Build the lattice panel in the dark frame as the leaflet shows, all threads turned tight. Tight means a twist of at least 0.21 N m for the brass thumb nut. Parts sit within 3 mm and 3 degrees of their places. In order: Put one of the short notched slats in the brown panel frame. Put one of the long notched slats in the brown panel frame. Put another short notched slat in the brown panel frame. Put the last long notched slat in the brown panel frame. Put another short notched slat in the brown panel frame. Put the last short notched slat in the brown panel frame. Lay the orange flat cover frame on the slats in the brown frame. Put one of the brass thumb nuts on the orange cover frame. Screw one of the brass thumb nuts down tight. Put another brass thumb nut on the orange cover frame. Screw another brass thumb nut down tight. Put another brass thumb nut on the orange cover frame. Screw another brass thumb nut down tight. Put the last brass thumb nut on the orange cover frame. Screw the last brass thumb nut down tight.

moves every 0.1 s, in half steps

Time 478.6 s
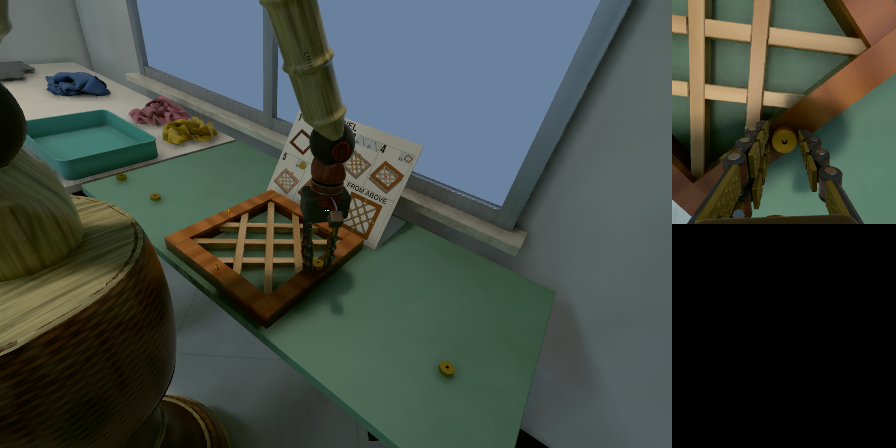C536 R509630391500600500592500538033e462469369

R498496500500372498500
R498496500498372500500
R498496500498374500500
R498496500500380500487
R496496499500416500500
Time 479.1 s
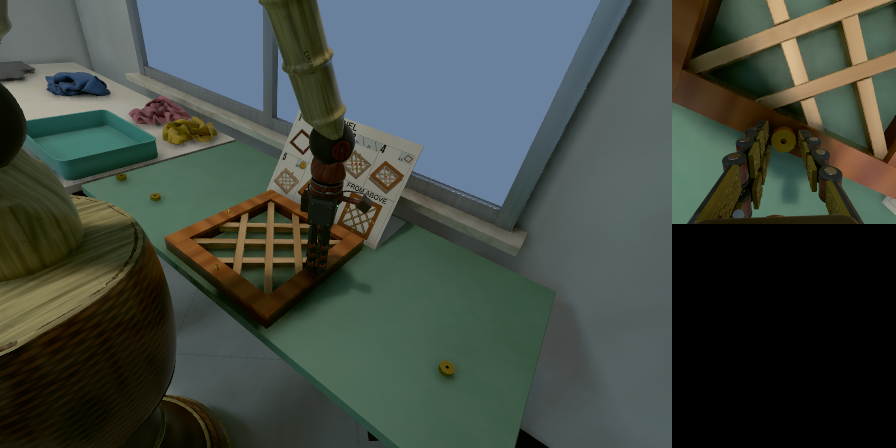C536 R509630391500600500507500600033e462469369

R496496499500458500500
hold
R498498500500506500500
R498498500500550500500
R498498500500596498500
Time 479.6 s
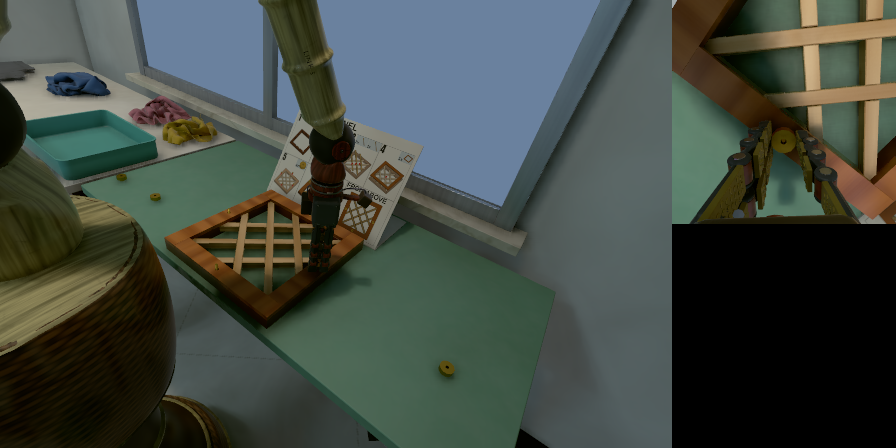C536 R509630391500600500501500600027e462469369

R498496500500622498500
R498496500500626500500
R499496498502628500490
R499496498502628500500
R497496497500628500500
